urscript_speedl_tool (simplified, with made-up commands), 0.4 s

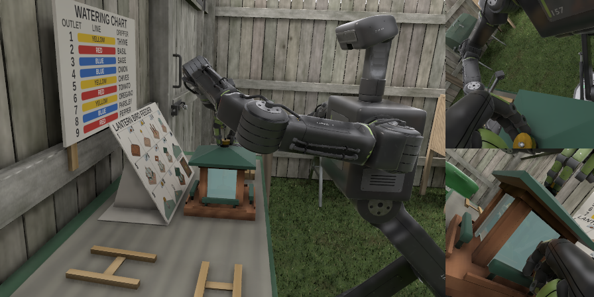R 29 403 1081, -24 81 -53, -34 -58 -74, 25, tips 16 19 107, 16 75 108, 6 43 74, -10 41 66, -21 39 60. L 18 239 979, -1 100 0, -70 -1 -71, 22, tips 14 -26 124, 25 -62 125, 6 -62 125, -10 -43 56, -22 -42 51. Base. Camera 1271, 1 26 97, 100 -4 0

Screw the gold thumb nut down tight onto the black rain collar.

right: speedl(in_tool([0.000, -0.001, 0.000, 0.00, 0.00, 0.00]), a=5)
right: rq_move(229)
right: set_thumb([0.000, 0.000, 0.000])
right: set_index([0.000, 0.000, -0.003])
right: set_middle([0.000, 0.000, 0.000])
right: set_ring([0.000, 0.000, 0.000])
right: set_little([0.000, 0.000, 0.000])
left: speedl(in_tool([0.002, 0.000, -0.002, 0.01, 0.01, 0.65]), a=5)
left: rq_move(238)
left: set_thumb([0.000, 0.000, 0.000])
left: set_index([0.000, 0.000, 0.000])
left: set_middle([0.000, 0.000, 0.000])
left: set_ring([0.000, 0.000, 0.000])
left: set_little([0.000, 0.000, 0.000])
set_base([0.000, 0.000, 0.000])
